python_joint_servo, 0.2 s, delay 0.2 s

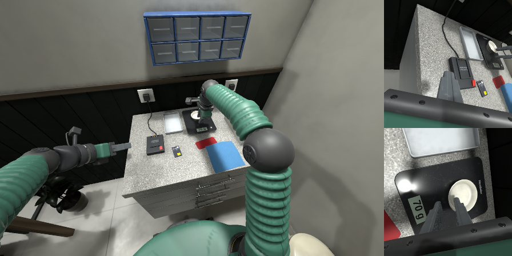R joints 7 25 10 75 -6 56 -86, 643 -200 831, 40 0 -91, 91 -1 40, 28. L joints 27 0 6 118 60 54 -68, 513 175 860, 57 -53 -63, -36 -85 40, 0. Torso joints 327. Base. Head -14 45. Camera 112 -19 1316, 68 -17 -71, -24 -97 0
right.servo_j([0.123, 0.445, 0.173, 1.312, -0.100, 0.974, -1.504])
right.gripper.move(0.028)
left.servo_j([0.466, -0.006, 0.097, 2.057, 1.051, 0.939, -1.184])
left.gripper.move(0.000)
torso.move(0.327)
base.move(0.000, 0.000, 0.000)
head.move(-0.242, 0.786)

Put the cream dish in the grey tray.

right.servo_j([0.123, 0.462, 0.171, 1.319, -0.103, 0.949, -1.504])
